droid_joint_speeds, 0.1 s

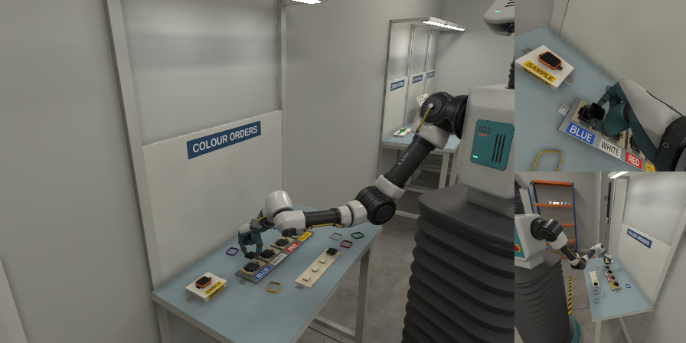R joints 24 13 72 -20 -75 59, 530 -422 72, 0 0 -100, 50 -87 0, 17, tips 15 24 124, 15 68 125, 6 45 63, -10 42 56, -22 41 51. Torso joints 447. Base. Camera 887 488 694, -37 -87 -33, -91 41 -4

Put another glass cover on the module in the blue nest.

[-0.02, -0.01, -0.30, -0.04, 0.30, 0.12, 0.97, 0.000, 0.000, 0.000, 0.000, 0.000, 0.000, 0.000, 0.000, 0.000, 0.000, 0.000, 0.000, 0.000, 0.000, 0.000, 0.000, 0.000, 0.000, 0.00]
